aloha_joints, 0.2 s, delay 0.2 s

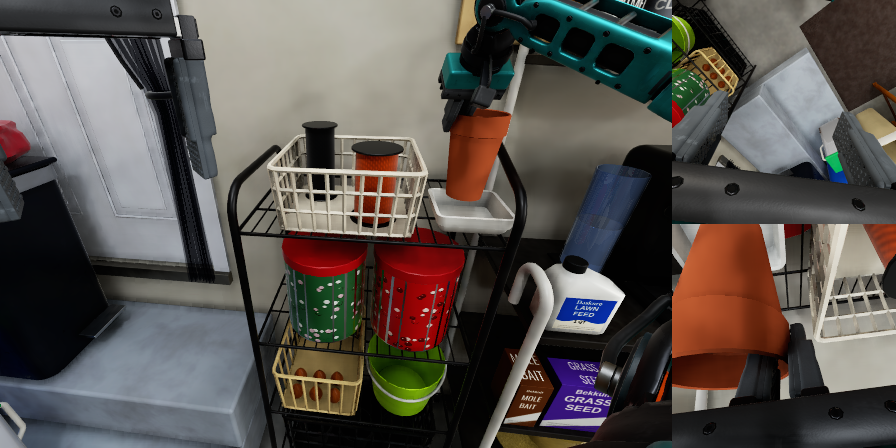R joints -10 104 32 86 -100 86 -140, 444 -597 199, 44 -36 -82, 64 77 1, 14. L joints 137 2 -95 76 -43 98 -104, 341 -63 245, 0 0 -100, 0 100 0, 94. Torso joints 208. Camera 112 -57 309, 69 -54 -48, -62 -79 0
[2.393, 0.031, -1.651, 1.334, -0.758, 1.712, -1.812, 1.00, -0.171, 1.812, 0.560, 1.498, -1.744, 1.496, -2.448, 0.15, 0.208]

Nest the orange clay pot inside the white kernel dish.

[2.394, 0.034, -1.651, 1.338, -0.758, 1.711, -1.811, 1.00, -0.160, 1.743, 0.521, 1.566, -1.812, 1.477, -2.417, 0.00, 0.208]
